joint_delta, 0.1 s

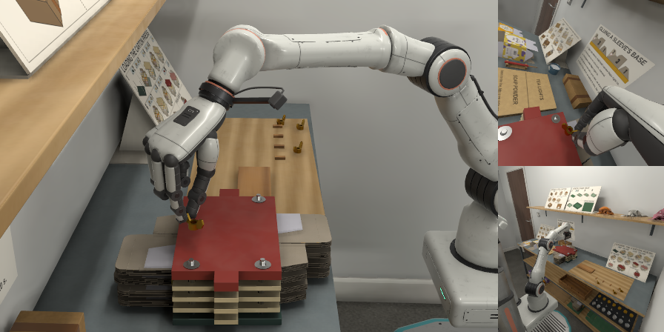R joints -20 29 58 -1 66 -45, 730 325 185, 4 4 -100, 74 67 6, 0, tips 21 54 176, 23 75 178, 9 64 91, -14 60 82, -31 59 74. Torso joints 273. Base. Camera 622 1372 759, 0 -91 -42, -100 0 1

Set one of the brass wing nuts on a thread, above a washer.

R478533470491479534500t500507498i501493498m500500500r500500500l501500500 B500500500
